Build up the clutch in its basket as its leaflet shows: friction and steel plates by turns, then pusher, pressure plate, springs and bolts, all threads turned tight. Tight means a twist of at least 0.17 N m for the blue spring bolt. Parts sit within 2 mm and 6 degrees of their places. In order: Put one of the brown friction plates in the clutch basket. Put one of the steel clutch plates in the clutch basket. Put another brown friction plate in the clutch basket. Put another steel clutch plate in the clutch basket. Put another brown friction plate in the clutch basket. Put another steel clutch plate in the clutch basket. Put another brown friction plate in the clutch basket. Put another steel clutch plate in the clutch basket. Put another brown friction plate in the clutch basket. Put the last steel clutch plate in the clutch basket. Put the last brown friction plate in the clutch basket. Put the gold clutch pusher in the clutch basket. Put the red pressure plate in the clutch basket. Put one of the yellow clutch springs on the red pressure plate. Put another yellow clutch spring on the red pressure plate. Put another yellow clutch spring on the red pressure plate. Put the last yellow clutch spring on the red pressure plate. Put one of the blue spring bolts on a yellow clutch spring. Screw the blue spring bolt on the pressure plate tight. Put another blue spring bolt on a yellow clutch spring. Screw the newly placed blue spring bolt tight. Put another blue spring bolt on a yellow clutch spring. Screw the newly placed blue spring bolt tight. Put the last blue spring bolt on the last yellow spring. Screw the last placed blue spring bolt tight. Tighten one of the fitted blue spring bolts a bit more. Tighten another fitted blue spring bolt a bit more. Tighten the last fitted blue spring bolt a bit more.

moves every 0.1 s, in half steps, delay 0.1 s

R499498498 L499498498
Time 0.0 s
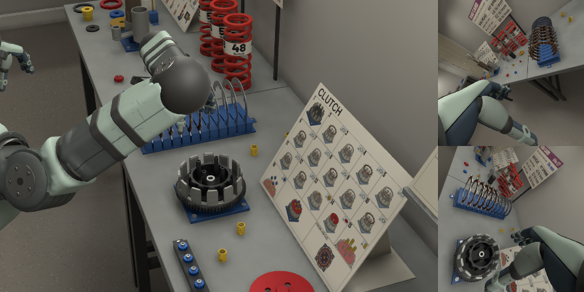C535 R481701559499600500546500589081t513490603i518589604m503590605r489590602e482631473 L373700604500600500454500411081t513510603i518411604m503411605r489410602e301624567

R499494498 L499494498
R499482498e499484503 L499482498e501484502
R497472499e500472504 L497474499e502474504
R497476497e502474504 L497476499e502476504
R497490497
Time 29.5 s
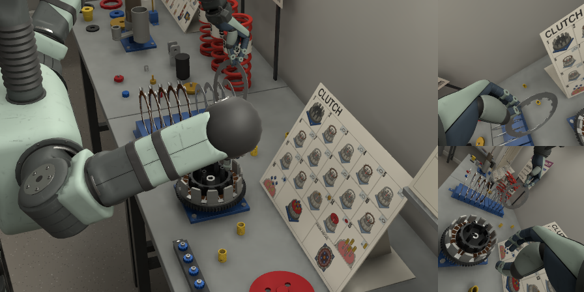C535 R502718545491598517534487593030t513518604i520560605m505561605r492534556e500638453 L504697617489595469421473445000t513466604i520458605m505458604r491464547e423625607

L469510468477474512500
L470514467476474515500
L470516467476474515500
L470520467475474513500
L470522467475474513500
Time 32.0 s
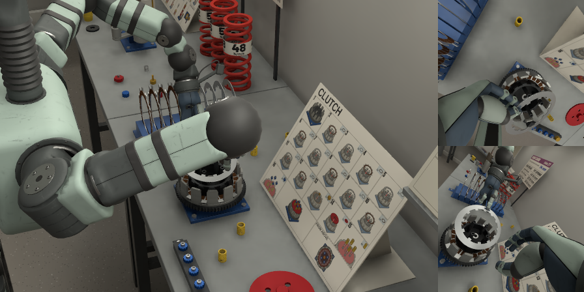C535 R502718545491598517535487593030t513518604i520560605m505561605r492534556e500638453 L485730585526530408508405471000t513466604i520458605m505458604r491464547e414654623

L504528500498500494500
L504530500498500494500
L501528497
L500522496
L498512496
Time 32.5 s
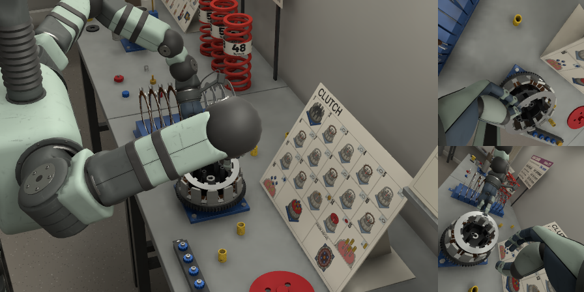C535 R502718546491598517535487593030t513518604i520560605m505561605r492534556e500638453 L486737585526527407505404473000t513466604i520458605m505458604r491464547e416658623

hold
hold
hold
Lt501483493i498509496m499508496
Lt500501500i500501500m500501500
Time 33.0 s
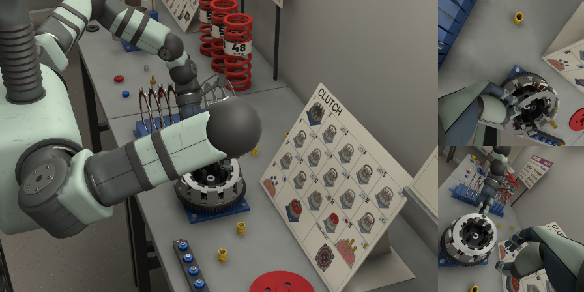C535 R502718545491598517535487593030t513518604i520560605m505561605r492534556e500638453 L486739585526527407505404473000t513466604i520458605m506458604r491464547e417659623

Li500499500m500499500
hold
Lt500499499i500499499m500499499
Lt500500499i500499500m500499500
Lt500504500i500495500m500495500
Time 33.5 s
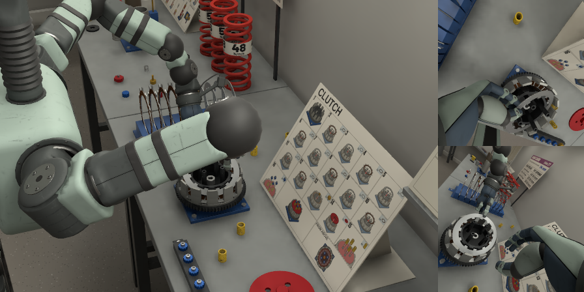C535 R502718545491598517535487593030t513518604i520560605m505561605r492534556e500638453 L486739585526527407505404473000t513469604i520456605m506456605r491464547e417659623

Lt500506500i499491500m500491500r500501504
Li499493500
Lt500502500m500496500r500501504
L499496498i500499500r500501504
L498496501m499500501r500501504
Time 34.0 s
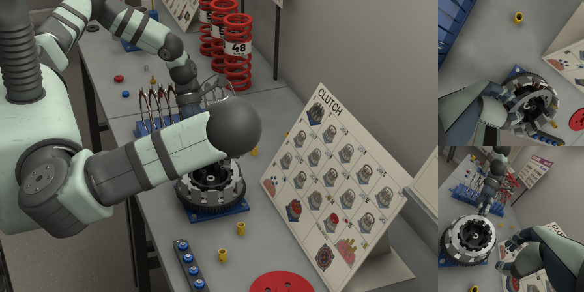C535 R502718545491598517535487593030t513518604i520560605m505561605r492534556e500638453 L486739585526527407505404473014t513474604i520448605m506448605r491465552e417658623

L496496506
L495498509r500501502
L495498513m500501500
L495498518
L492494523
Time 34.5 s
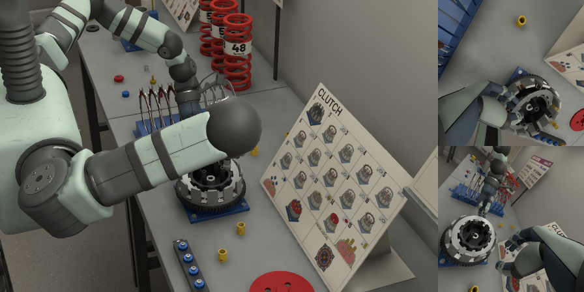C535 R502718546491598517535487593030t513518604i520560605m505561605r492534556e500638453 L486738588526527407505404473014t513474604i520448605m505448605r491466555e416658623

L489488531
L489484531504504498500
L492484523509508496500
L495482518515514494500
L494478522520520491500
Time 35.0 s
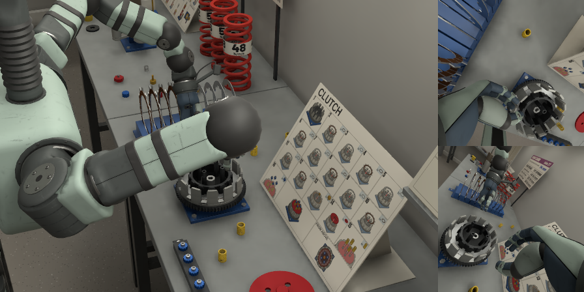C535 R502718546491598517535487593030t513518604i520560605m505561605r492534556e500638453 L483735596521532408500406467013t513474604i520448605m505448605r491466555e414655623

L494476527523524488500e504478494
L492474527523524488500e502480495
L491474530525524487500
L493476529525526487500
L492478527524526490500
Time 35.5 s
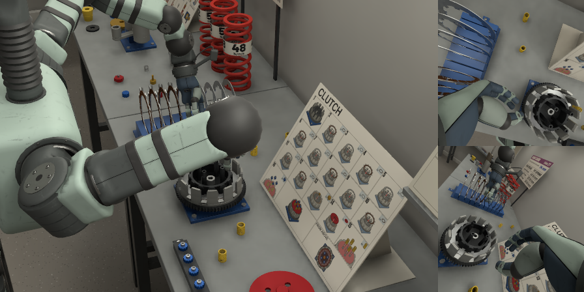C535 R502718546491598517535487593030t513518604i520560605m505561605r492534556e500638453 L481730604507549413481415450013t513474604i520448605m505448605r491466555e413649622

L492478527524524490500
L493480525525524487500
L493480525525524487500
L491480526523524488500
L490482526523524488500
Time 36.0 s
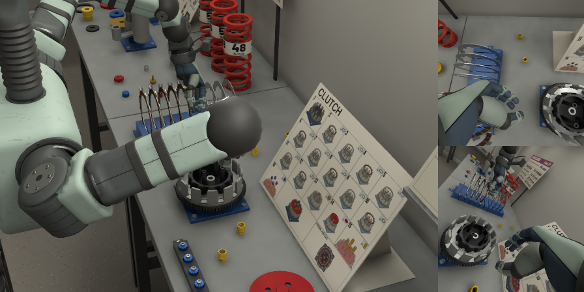C535 R502718545491598517535487593030t513518604i520560605m505561605r492534556e500638453 L479725613494570429457434439013t513474604i520448605m505448605r491466555e410642620

L490482526525524487500
L490482528525524487500
L490484528524524490500
L491484526524524490500
L491484524525524487500
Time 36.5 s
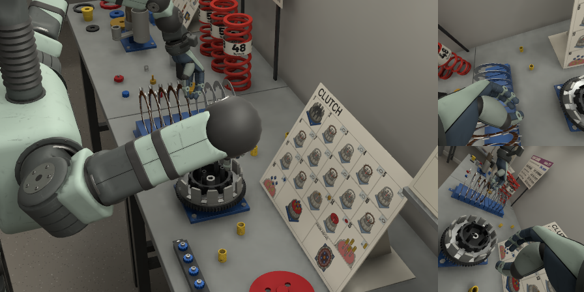C535 R502718546491598517535487593030t513518604i520560605m505561605r492534556e500638453 L477722622488584447438452438013t513474604i520448605m505448605r491466555e405640620

L490486522525524487500
L490488522523524488500
L492488521523524488500
L489486524523524488500
L485486535523524488500e463520505
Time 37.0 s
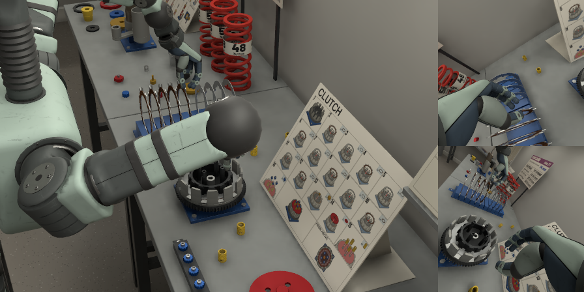C535 R502718545491598517535487593030t513518604i520560605m505561605r492534556e500638453 L474718630490596473418477448013t513474604i520448605m505448605r491466555e395641620

L484488539525524487500e461526506
L485492537526524489500e463538510
L491496526524524490500e465584520
L490500517519522489500e465618520
L487506516515516494500e476594510
